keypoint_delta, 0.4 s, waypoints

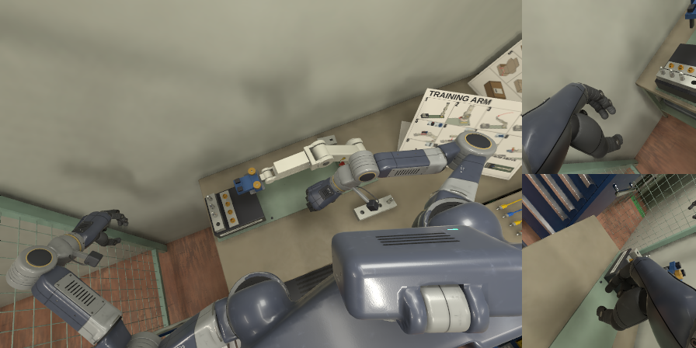R 86 860 252, -9 98 15, -86 0 -51, 14, tips 15 26 124, 15 67 126, 6 44 74, -10 40 66, -21 39 59. L -512 702 144, 0 100 0, -10 0 -100, 34, tips 15 -22 124, 24 -71 125, 6 -71 125, -10 -40 66, -21 -39 60. Base. Camera 1065, -12 91 40, 99 13 0

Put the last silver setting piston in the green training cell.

R639533537497502485510502482t500500500i500500500m500500500r500501499l500500500 L500500500500500496501500505t500500500m500500500l500500500 B500500500
